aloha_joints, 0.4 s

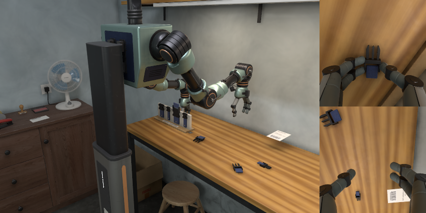R joints 34 -6 76 -5 -110 5, 582 -194 182, -1 0 -100, 100 -6 -1, 69, tips 0 -43 146, 12 42 146, -12 43 147. L joints 34 1 46 1 -80 23, 582 248 17, 0 0 -100, -92 -40 0, 27, tips 0 22 145, 12 -23 146, -12 -23 146. Torso joints 876. Base. Camera -627 -1048 724, 57 75 -33, 79 -61 -2
[0.590, 0.020, 0.810, 0.020, -1.398, 0.396, 0.22, 0.000, 0.022, 0.145, 0.012, -0.023, 0.146, -0.012, -0.023, 0.146, 0.592, -0.104, 1.328, -0.092, -1.923, 0.089, 0.55, 0.000, -0.043, 0.146, 0.012, 0.042, 0.146, -0.012, 0.043, 0.147, 0.876, 0.000, 0.000, 0.000]

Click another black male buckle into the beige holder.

[0.544, 0.025, 0.996, 0.023, -1.497, 0.353, 0.09, 0.000, -0.011, 0.128, 0.012, 0.004, 0.135, -0.012, 0.004, 0.135, 0.590, -0.103, 1.331, -0.091, -1.924, 0.089, 0.54, 0.000, -0.043, 0.146, 0.012, 0.043, 0.146, -0.012, 0.042, 0.147, 0.876, 0.000, 0.000, 0.000]
